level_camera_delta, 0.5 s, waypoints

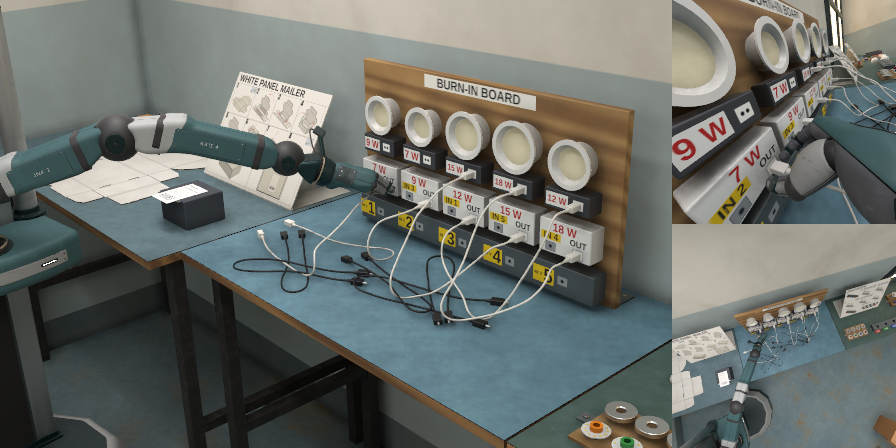R 69 689 1898, 54 54 64, 76 0 -65, 15, tips 14 27 124, 15 70 126, 6 44 70. Base. Camera 802, -2 38 93, 100 5 0

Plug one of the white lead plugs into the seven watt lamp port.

R473465470500504500499t500500500i500498500m500500504 B500500499
